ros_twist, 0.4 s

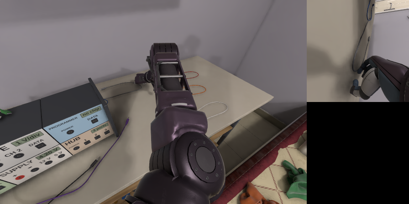R 449 -657 806, 35 -62 -70, 87 49 0, 9, tips 15 24 91, 15 55 92, 6 36 62, -8 34 55, -18 33 50. Base. Head -65 44. Camera 85 -78 1298, 30 -64 -70, -91 -42 0

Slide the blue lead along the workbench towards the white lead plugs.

twist: {linear: {x: 0.002, y: 0.000, z: 0.010}, angular: {x: 0.00, y: 0.00, z: 0.00}}
gripper: {position: 0.009}
thumb: {thumb_x: 0.000, thumb_y: 0.000, thumb_z: 0.000}
index: {index_x: 0.000, index_y: 0.000, index_z: 0.000}
middle: {middle_x: 0.000, middle_y: 0.000, middle_z: 0.000}
ring: {ring_x: 0.000, ring_y: 0.000, ring_z: 0.000}
little: {little_x: 0.000, little_y: 0.000, little_z: 0.000}
cmd_vel: {linear: {x: 0.000, y: 0.000}, angular: {z: 0.000}}
head: {pan: 0.00, tilt: 0.00}
